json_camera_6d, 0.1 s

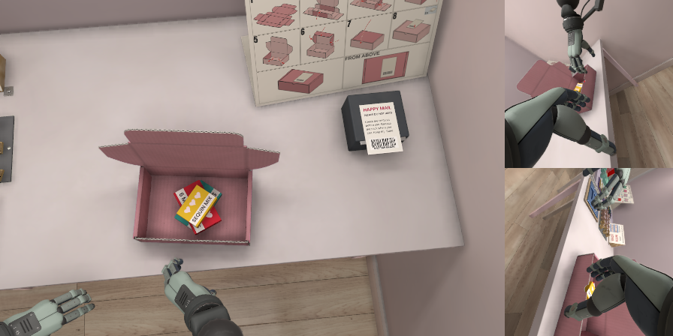R -111 217 840, 15 -4 99, -88 -46 11, 68, tips 13 -1 104, 17 79 106, 3 79 105, -10 80 103. L -337 275 812, 11 18 98, -83 56 -1, 80, tips 13 7 104, 18 -85 105, 3 -86 105, -11 -86 102. Base. Camera 1785, 1 -26 -97
{"right": {"position": [-0.111, 0.217, 0.840], "rotation": [-0.450, 0.887, 0.107, -0.880, -0.460, 0.114], "gripper": 0.068, "thumb": [0.013, -0.001, 0.104], "index": [0.017, 0.079, 0.106], "middle": [0.003, 0.079, 0.105], "ring": [-0.010, 0.080, 0.103]}, "left": {"position": [-0.337, 0.275, 0.812], "rotation": [0.551, 0.808, -0.209, -0.827, 0.562, -0.008], "gripper": 0.080, "thumb": [0.013, 0.007, 0.104], "index": [0.018, -0.085, 0.105], "middle": [0.003, -0.086, 0.105], "ring": [-0.011, -0.086, 0.102]}, "base": [0.000, 0.000, 0.000]}

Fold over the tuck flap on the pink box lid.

{"right": {"position": [-0.112, 0.213, 0.844], "rotation": [-0.449, 0.887, 0.102, -0.880, -0.459, 0.118], "gripper": 0.068, "thumb": [0.013, -0.001, 0.104], "index": [0.017, 0.080, 0.106], "middle": [0.003, 0.079, 0.105], "ring": [-0.010, 0.081, 0.102]}, "left": {"position": [-0.338, 0.270, 0.816], "rotation": [0.551, 0.807, -0.214, -0.827, 0.562, -0.010], "gripper": 0.080, "thumb": [0.013, 0.008, 0.104], "index": [0.018, -0.085, 0.105], "middle": [0.003, -0.086, 0.105], "ring": [-0.011, -0.086, 0.102]}, "base": [0.002, 0.001, 0.000]}
